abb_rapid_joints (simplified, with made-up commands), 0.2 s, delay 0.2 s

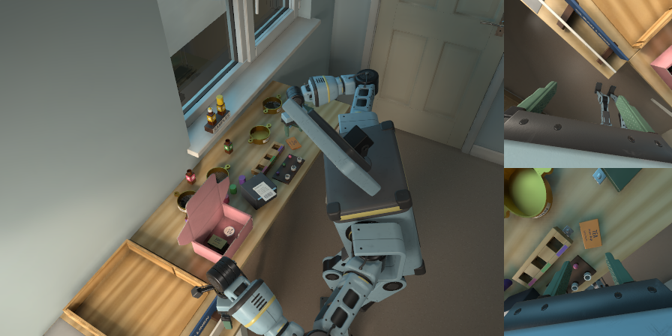R joints 102 111 -92 122 87 -82 72, 256 -543 967, 1 -1 -100, -87 -50 0, 63. L joints 103 63 -63 101 -88 112 -142, 459 384 1114, 0 0 -100, 0 -100 0, 110. Torso joints 468. Base. Camera 291 927 2362, 8 -66 -75, -100 -6 -6
T_ROB_R: MoveAbsJ [102.5,110.9,-91.8,122.5,87.5,-82.4,71.8], v10, fine, tool0;
T_ROB_R: g_MoveTo 62.5;
T_ROB_L: MoveAbsJ [102.9,62.8,-62.5,101.2,-88.1,112.5,-141.9], v10, fine, tool0;
T_ROB_L: g_MoveTo 110.0;
Set_torso [467.7];
Set_base [0.0,0.0,0.0];

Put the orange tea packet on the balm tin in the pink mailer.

T_ROB_R: MoveAbsJ [101.8,112.4,-91.8,120.5,88.0,-82.0,69.6], v40, fine, tool0;
Set_base [-0.1,-0.1,0.0];
